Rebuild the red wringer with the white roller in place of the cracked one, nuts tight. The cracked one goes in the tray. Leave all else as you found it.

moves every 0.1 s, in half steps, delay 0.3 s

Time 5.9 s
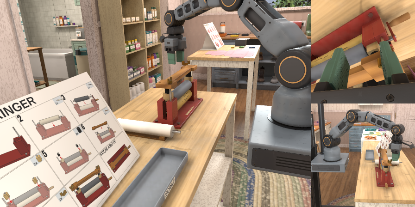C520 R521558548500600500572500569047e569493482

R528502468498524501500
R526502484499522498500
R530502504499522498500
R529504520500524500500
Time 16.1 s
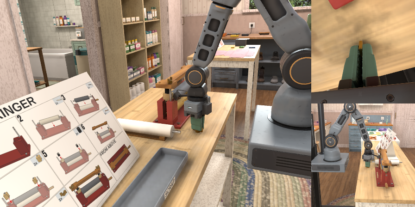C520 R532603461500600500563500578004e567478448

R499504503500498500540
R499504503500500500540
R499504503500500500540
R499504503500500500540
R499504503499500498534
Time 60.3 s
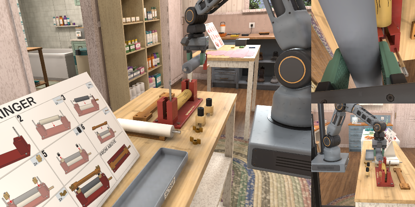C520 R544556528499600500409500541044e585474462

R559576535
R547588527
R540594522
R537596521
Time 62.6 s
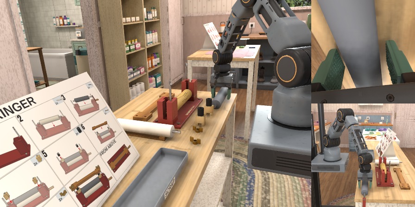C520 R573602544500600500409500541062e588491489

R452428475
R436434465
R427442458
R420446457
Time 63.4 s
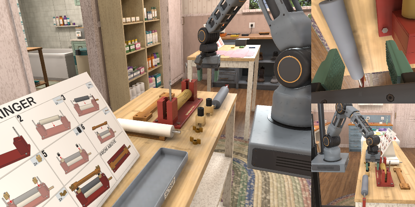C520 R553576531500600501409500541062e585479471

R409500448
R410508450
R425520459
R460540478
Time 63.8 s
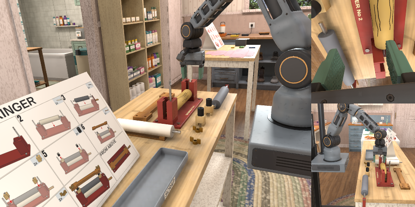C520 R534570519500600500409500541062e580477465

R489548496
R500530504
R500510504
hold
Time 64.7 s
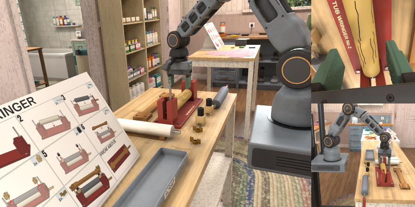C520 R521578512500600500409500541062e572480465

R501558502
R499544503
R499524503
hold
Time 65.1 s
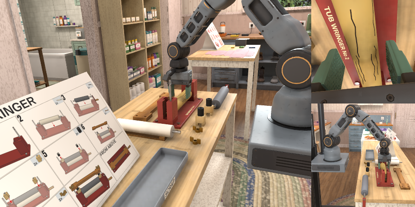C520 R521590513500600500409500541062e567485469

hold
hold
hold
R499502503500500500460
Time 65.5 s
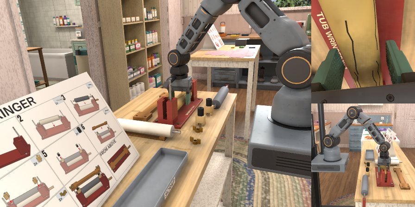C520 R521595513500600500409500541062e565488471

R499502503500500500460
R499504503499500498460
hold
R498504501500500500460
R498502501500500500460
R500502500500500500490
R500502500500500500490
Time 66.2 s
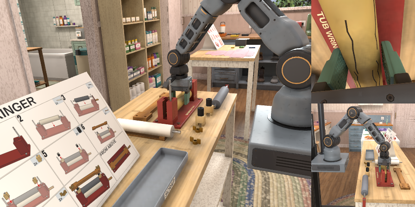C520 R521595513500600500409500541046e565488471

R501492502500500500490
R499472503
R499446503
R499426503
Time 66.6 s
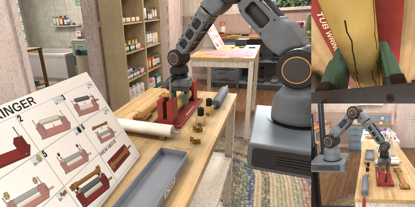C520 R521595513500600500409500541044e565488471

R497408503
R497394503
R497390503
R497390503
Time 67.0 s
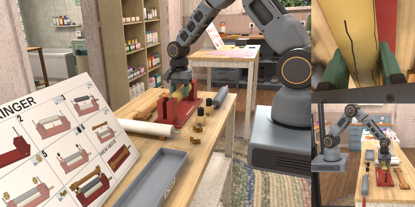C520 R521585513500600500409500541044e569483467

R494398492
R490418467
R483446437
R479478413
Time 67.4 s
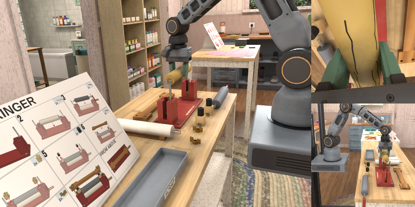C520 R521561512500600500409500541044e576476460

R477496399
R475500393
R475500393
R475500393
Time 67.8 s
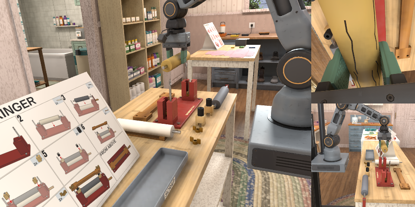C520 R518549499500600501409500541044e581472451

R476500395
R476500395
R475500393
R475500393
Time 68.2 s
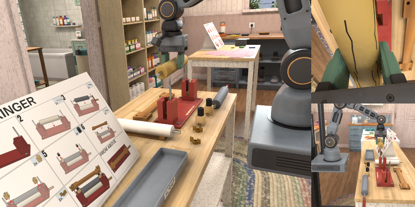C520 R513549475500600501409500541044e585470443

R475500393
R475500393
R476508395
R476518397
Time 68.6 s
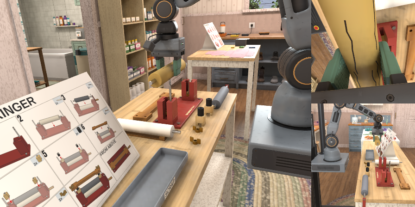C520 R508549451500600501409500541044e585469438

R475530399
R477546403
R478558411
R479568417
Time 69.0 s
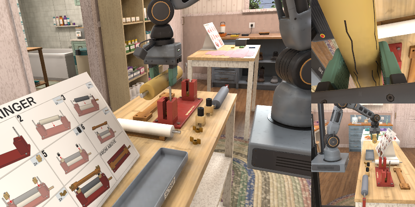C520 R503551428500600501409500541044e581470433

R481572421
R480574419
R481574421
R481574421
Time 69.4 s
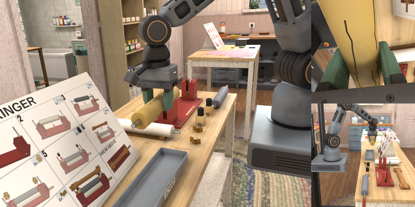C520 R498563408500600500409500541044e571474426

R485570437
R491562465
R495544489
R497520499
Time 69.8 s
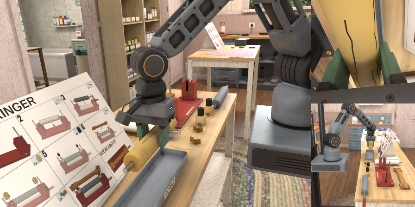C520 R494579390501600500409500541044e560483416

hold
hold
R500500504
R500512504
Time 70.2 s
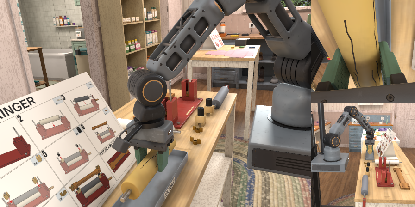C520 R493589384500600500409500541044e555488412

R502530504500502500500
R502544504500504500500
R502546504
R502540504
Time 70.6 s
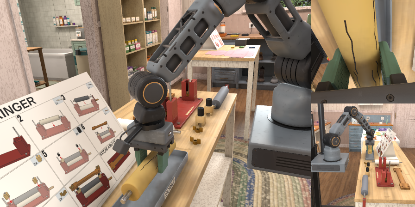C520 R493591385500600500409500541044e554488412

R501528502
R499514503
R499504503
hold
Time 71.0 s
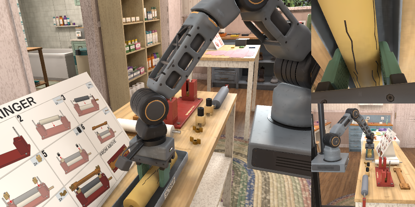C520 R494600385500600500410500543044e550493410

hold
R499498503
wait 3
R499502503500500500510
hold
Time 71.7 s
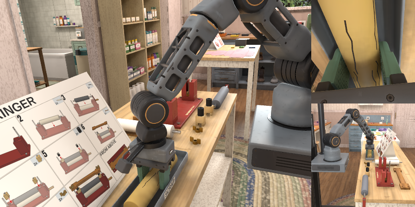C520 R493601385500600500409500543044e550494410

hold
hold
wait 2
R501494502
R501470502
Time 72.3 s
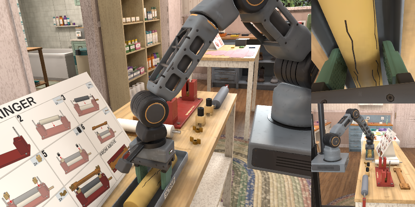C520 R493601385500600500410500543054e550494410

R500444509500504500500
R495426528500516500500
R492422552500528500500
R491432574500540500500
R489450590500552500500
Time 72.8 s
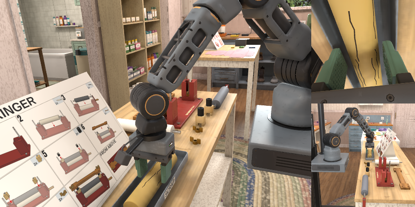C520 R494595385500600500410500544054e553490412

R487476600500558500500
R487494609499562498500
R485500609499562498500
R486502611500562500500
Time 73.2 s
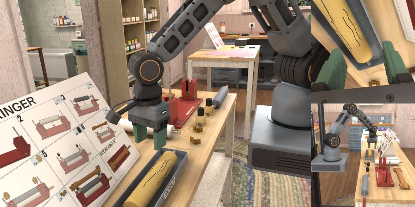C520 R492579400499600500427500568054e559482421

R487502609503562501500
R487502609502562499500
R485504609500562500500
R485504609500562500500
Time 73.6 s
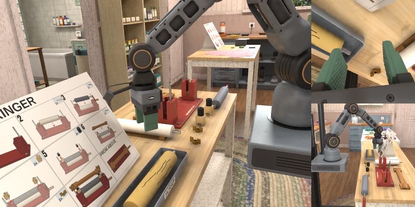C520 R489578423500600499466501594054e559481430

R487504609502562499500
R489510594502554499500
R493528560500532500500
R496536526501514502500
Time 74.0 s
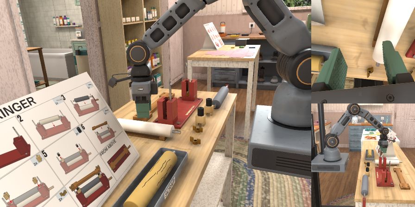C520 R486578447500600499513501599054e556483440

R497524508
hold
hold
hold
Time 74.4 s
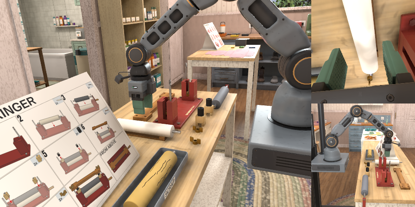C520 R485582461500600500540500592054e553486446

hold
hold
R500504500
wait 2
R499502503
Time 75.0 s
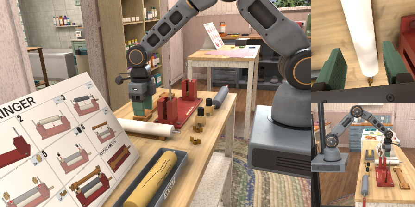C520 R484583461499600500540500592054e553487446

hold
R499510503499500498508
R497532503
R495554502500502500500
R496566502
R499564503
